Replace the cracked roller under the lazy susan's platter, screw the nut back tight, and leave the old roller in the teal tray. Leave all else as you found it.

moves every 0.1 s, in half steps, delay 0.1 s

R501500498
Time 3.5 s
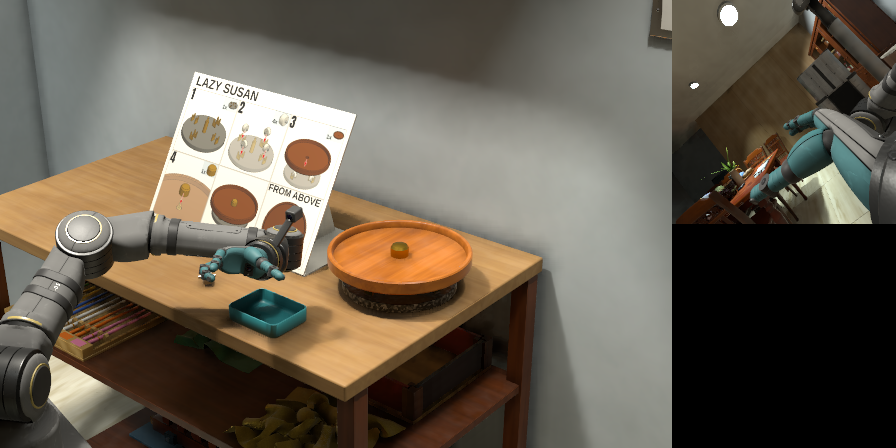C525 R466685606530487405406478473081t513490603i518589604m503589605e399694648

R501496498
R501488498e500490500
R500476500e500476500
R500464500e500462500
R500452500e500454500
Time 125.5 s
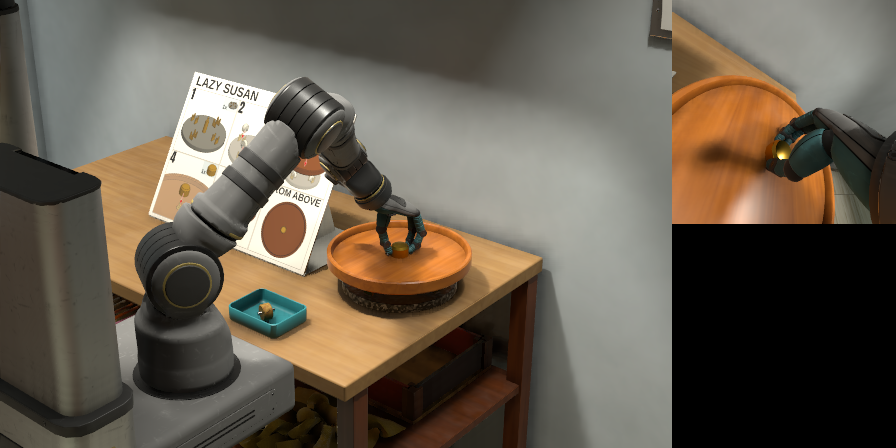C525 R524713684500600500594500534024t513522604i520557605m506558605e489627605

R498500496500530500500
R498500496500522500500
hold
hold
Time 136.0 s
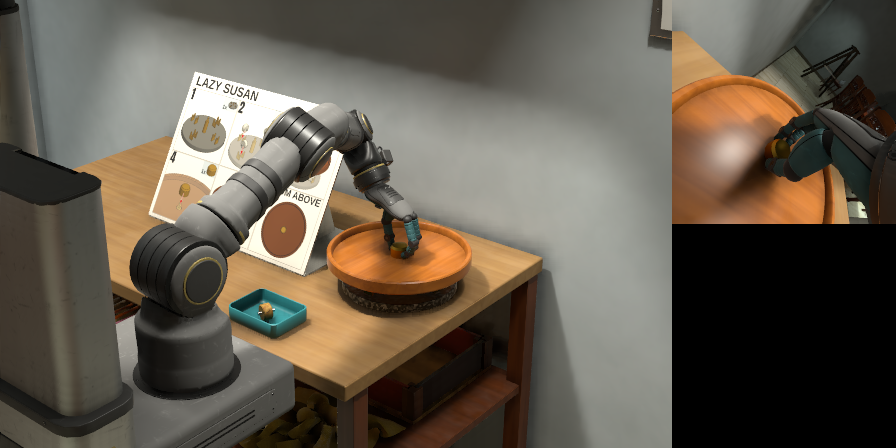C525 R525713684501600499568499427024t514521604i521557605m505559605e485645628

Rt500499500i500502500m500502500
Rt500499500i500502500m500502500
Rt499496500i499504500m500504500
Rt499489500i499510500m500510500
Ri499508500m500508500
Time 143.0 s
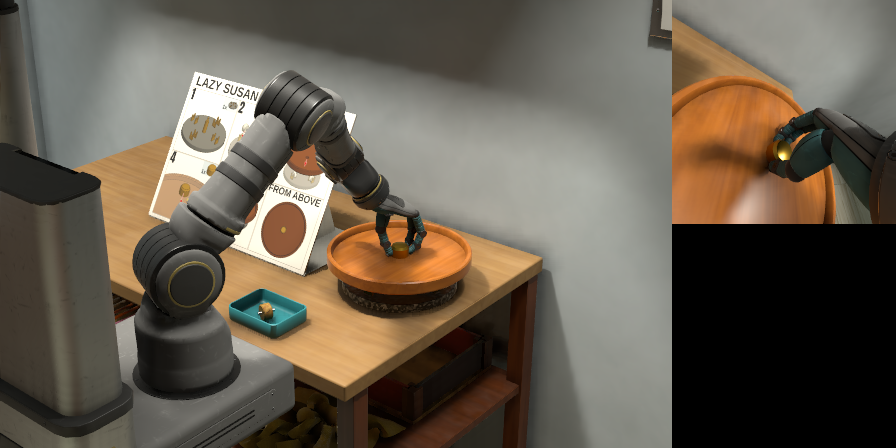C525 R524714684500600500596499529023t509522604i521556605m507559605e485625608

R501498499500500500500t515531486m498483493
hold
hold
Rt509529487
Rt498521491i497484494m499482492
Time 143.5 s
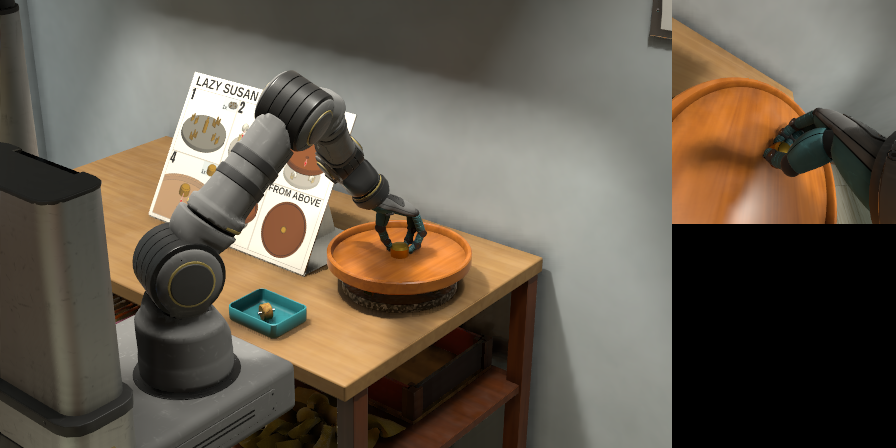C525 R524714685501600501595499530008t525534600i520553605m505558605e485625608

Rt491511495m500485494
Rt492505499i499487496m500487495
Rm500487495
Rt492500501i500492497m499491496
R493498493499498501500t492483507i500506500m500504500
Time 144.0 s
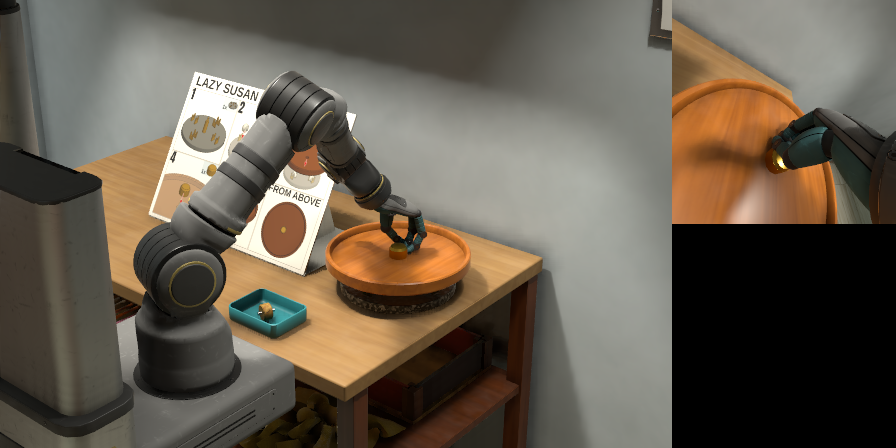C525 R525714684501600501596499529000t525546596i519549605m506552604e485625608

R493498493499494501500t489466508i501519501m500516501
R494496492499488501500t488468509i501515502m501512502
R495484490t488471508i501504501m500502501
R497468489t487471507i500497500
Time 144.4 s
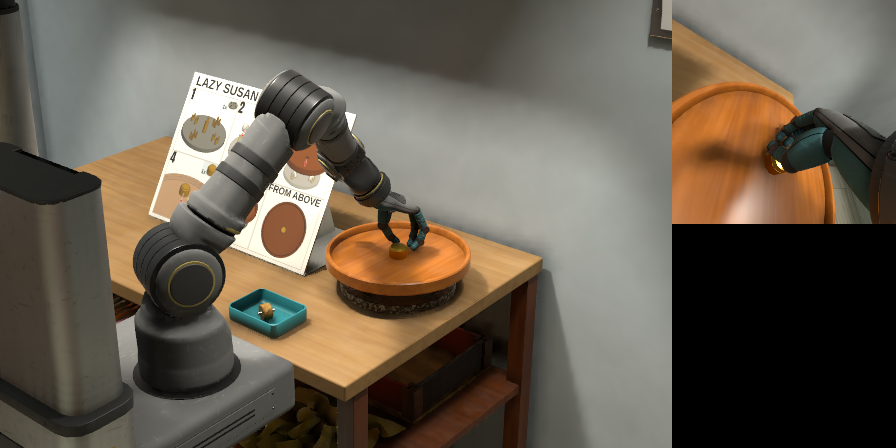C525 R525712685501600501594499533014t525537599i520564606m506564606e485625608

R497440489t484464503i500501499m500501499
R501416496t484468497i500510500m500509500
R500398500t496485498i500516500m500515500
R500388500t502492500i500518500m500518500
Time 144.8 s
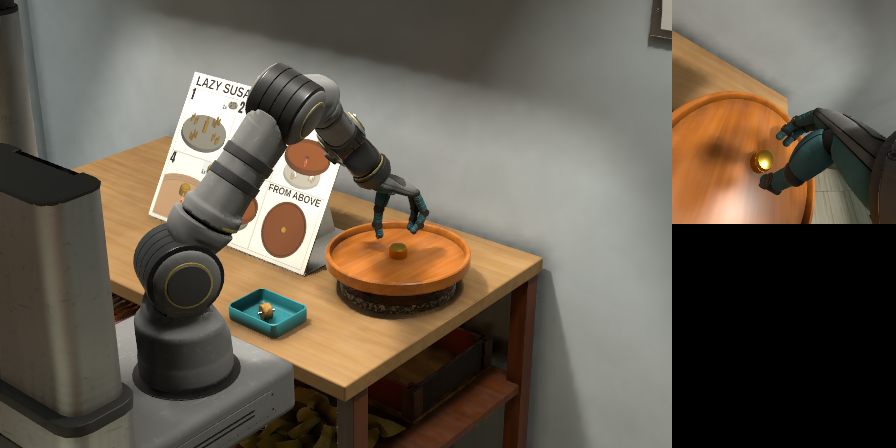C525 R524702683500600500594500534054t508499603i520566606m506566605e483621604

R500388500t506495501i500518499m500518500
R500394500t504493500i499512499m500516500
R500414500i500509498
R500434500i500504499
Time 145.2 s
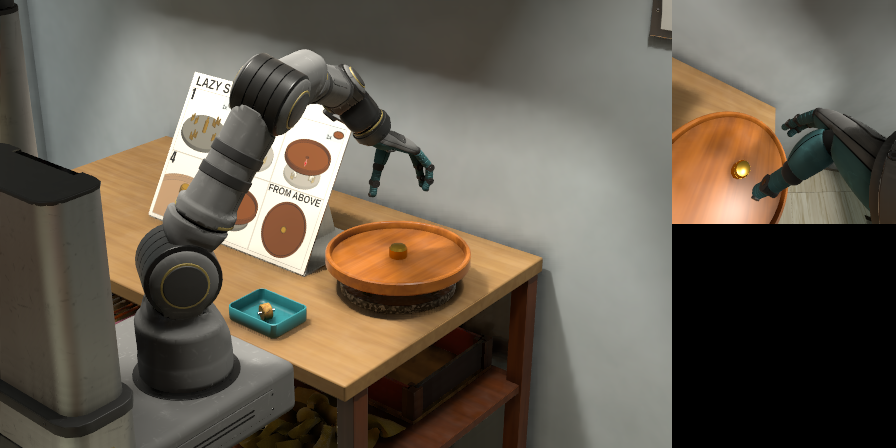C525 R524681683500600500594500534081t512490603i520587605m506588606e477616599

R500460500
hold
hold
hold
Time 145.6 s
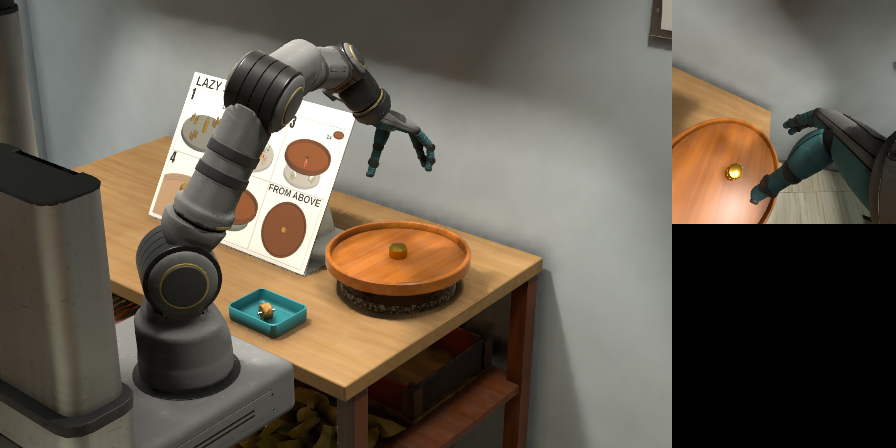C525 R524676683500600500594500534081t513490603i520590604m506590606e476615598

hold
hold
hold
hold
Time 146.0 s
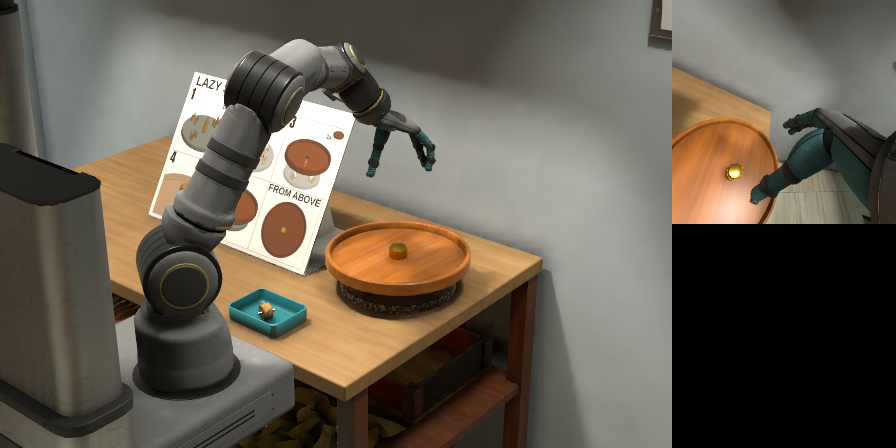C525 R524676684500600500594500534081t513490603i520589604m506590606e476615598

hold
hold
hold
hold
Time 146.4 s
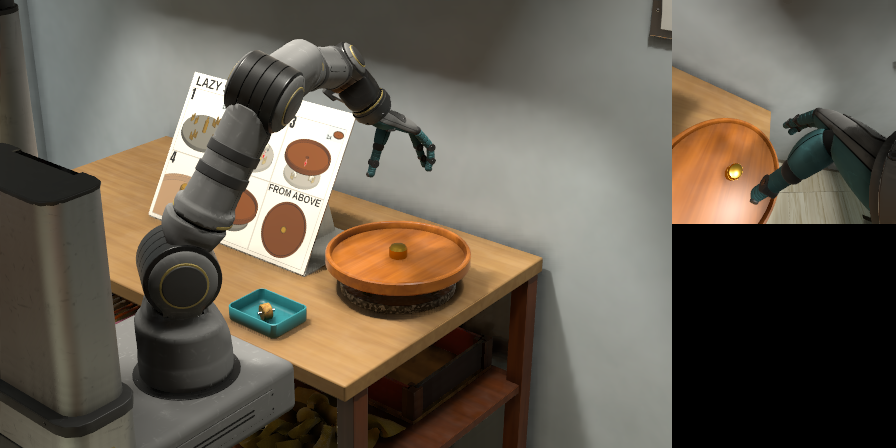C525 R524676684500600500594500534081t513490603i520589604m506590606e476615598

done
